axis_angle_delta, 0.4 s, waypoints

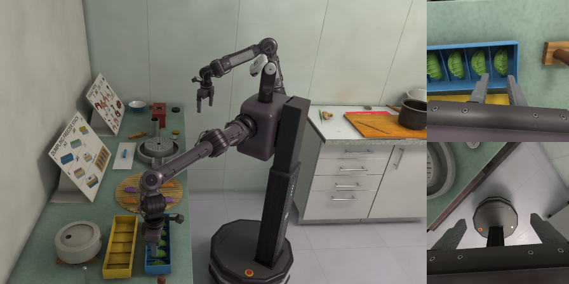R 438 -63 244, 0 0 -100, 0 -100 0, 110. L 65 808 94, 0 0 -100, -52 86 0, 31. Base. Camera -536 1470 1055, 44 -75 -50, -84 -54 6

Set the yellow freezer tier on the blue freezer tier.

right position: 0.1 0.0 0.0; rotation: 0.98 -0.18 0.05 0.1
left position: 5.1 -0.6 1.0; rotation: 0.00 0.01 -1.00 38.6; gripper: 2.2
base: 0.0 0.0 0.0
